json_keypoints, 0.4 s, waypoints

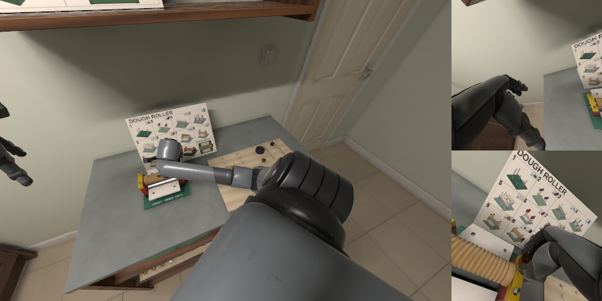R 570 -285 130, 0 1 -100, 77 -64 0, 16, tips 16 31 123, 25 64 125, 6 61 124, -13 42 57. L 604 58 431, 0 0 -100, -100 0 0, 96, tips 17 13 122, 29 -106 123, 6 -107 125, -18 -107 121. Base. Head -53 47. Camera 98 -64 710, 41 -54 -73, -80 -61 0
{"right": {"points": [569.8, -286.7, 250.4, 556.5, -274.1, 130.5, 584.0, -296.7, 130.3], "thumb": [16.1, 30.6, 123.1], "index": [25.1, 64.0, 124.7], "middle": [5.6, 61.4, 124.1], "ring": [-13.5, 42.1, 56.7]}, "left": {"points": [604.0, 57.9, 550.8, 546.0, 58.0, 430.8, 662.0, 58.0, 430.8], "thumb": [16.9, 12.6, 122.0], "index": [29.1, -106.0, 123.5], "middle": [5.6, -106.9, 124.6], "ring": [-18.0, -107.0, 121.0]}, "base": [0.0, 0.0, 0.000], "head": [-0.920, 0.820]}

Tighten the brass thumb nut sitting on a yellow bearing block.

{"right": {"points": [572.5, -283.8, 252.1, 569.7, -273.7, 132.2, 576.5, -293.1, 132.1], "thumb": [18.9, 50.0, 116.4], "index": [24.1, 52.7, 121.2], "middle": [5.6, 52.9, 120.6], "ring": [-13.3, 41.5, 57.1]}, "left": {"points": [604.3, 58.1, 550.5, 546.3, 58.2, 430.4, 662.3, 58.2, 430.5]}, "base": [0.1, 0.0, 0.000]}
